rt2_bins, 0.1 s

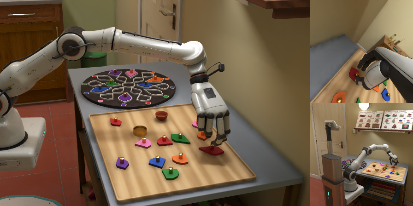R 824 -178 66, 1 0 -100, 34 -94 0, 33, tips 22 40 176, 34 94 178, 9 94 177, -14 57 94, -31 55 85. Base. Camera 508 -1400 789, 8 90 -43, 100 -8 2

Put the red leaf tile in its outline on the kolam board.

0 128 128 125 128 128 128 206 128 130 128 128 126 128 128 126 128 128 128 128 128 128 128 128 128 128
